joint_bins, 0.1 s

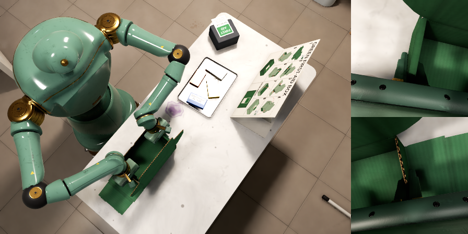R joints 113 40 -113 113 -138 78 -121, 563 -177 758, 35 -1 -94, -1 -100 1, 2. L joints 107 20 -109 108 79 -91 126, 564 51 761, 51 2 -86, 1 -100 -2, 10. Torso joints 164. Base. Camera 794 -155 2093, -19 23 -95, 79 62 -1

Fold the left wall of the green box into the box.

129 130 130 129 129 127 128 0 132 131 132 131 134 130 123 21 128 128 128 128
